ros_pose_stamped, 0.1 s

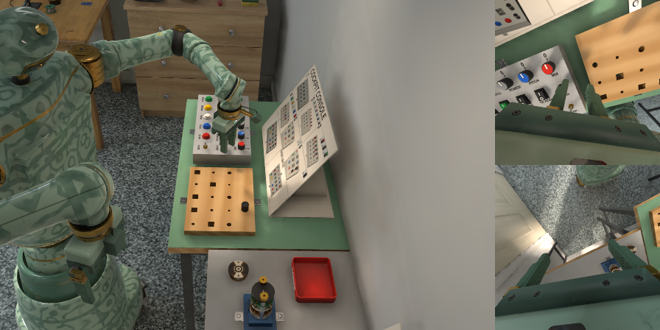R 425 -308 259, 0 0 -100, 0 100 0, 110. L 477 311 73, -1 1 -100, -29 -96 0, 33. Base. Camera 763 -707 969, -16 72 -68, 96 26 5
right_pose: {position: {x: 0.4248, y: -0.3084, z: 0.2591}, orientation: {x: 0.000, y: -1.000, z: 0.000, w: 0.001}}
right_gripper: {position: 0.1100}
left_pose: {position: {x: 0.4768, y: 0.3112, z: 0.0733}, orientation: {x: -0.990, y: 0.144, z: 0.005, w: 0.003}}
left_gripper: {position: 0.0332}
base: {forward: 0.0000, left: 0.0000, turn_left: 0.000}

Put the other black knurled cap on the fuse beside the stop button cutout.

right_pose: {position: {x: 0.4244, y: -0.3082, z: 0.2594}, orientation: {x: 0.000, y: -1.000, z: 0.000, w: 0.000}}
left_pose: {position: {x: 0.4919, y: 0.2870, z: 0.0731}, orientation: {x: -0.995, y: -0.098, z: 0.003, w: 0.008}}
base: {forward: -0.0001, left: 0.0001, turn_left: 0.000}
